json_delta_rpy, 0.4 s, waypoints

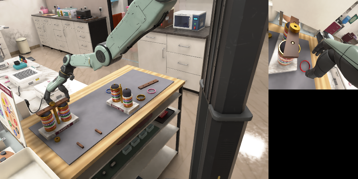R 713 -271 100, 0 1 -100, 91 41 1, 77, tips 19 8 148, 27 104 150, 5 104 150, -16 105 146. Base. Camera 120 630 723, 12 -85 -51, -99 -10 -7

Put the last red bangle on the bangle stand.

{"arm": {"position": {"x": 0.5, "y": -0.9, "z": -56.6}, "rotation": {"roll": -0.1, "pitch": -0.1, "yaw": 0.0}, "grip": 0.68, "thumb": {"thumb_x": -0.1, "thumb_y": 0.3, "thumb_z": 0.0}, "index": {"index_x": -0.1, "index_y": -0.2, "index_z": -0.2}, "middle": {"middle_x": 0.0, "middle_y": 0.1, "middle_z": 0.0}, "ring": {"ring_x": 0.1, "ring_y": -0.4, "ring_z": 0.0}}}
